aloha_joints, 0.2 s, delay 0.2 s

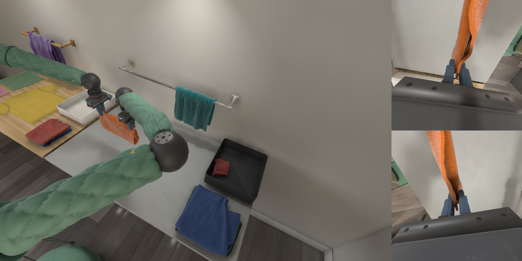R joints 104 37 -110 103 -82 76 -27, 783 -123 268, 1 0 -100, 100 0 1, 11. L joints 107 33 -115 101 -79 72 -27, 786 103 268, 0 -1 -100, -100 0 0, 12. Torso joints 732. Base. Camera 250 -725 1011, 66 26 -70, 45 -89 9
[1.870, 0.582, -2.003, 1.769, -1.376, 1.263, -0.470, 0.11, 1.809, 0.649, -1.920, 1.792, -1.439, 1.323, -0.473, 0.10, 0.732, 0.000, 0.000, 0.000]

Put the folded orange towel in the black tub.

[1.872, 0.578, -2.006, 1.772, -1.387, 1.260, -0.461, 0.07, 1.808, 0.652, -1.920, 1.791, -1.439, 1.322, -0.477, 0.06, 0.732, 0.014, -0.038, -0.021]
